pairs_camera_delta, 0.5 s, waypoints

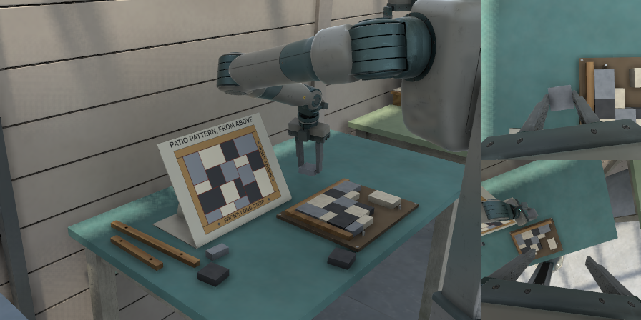R 494 -330 1543, -1 93 37, 94 -12 32, 128. L 237 21 1733, 10 84 53, 82 23 -52, 57. Base. Camera 1628, 1 -93 -38

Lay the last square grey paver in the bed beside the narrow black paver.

R: position x=+0 y=+0 z=+0 | L: position x=+133 y=+53 z=-120 rotation rx=-0.5 ry=+6.7 rz=+2.5 grip=-10 | base forward=+0 left=+0 turn_left=+0.0
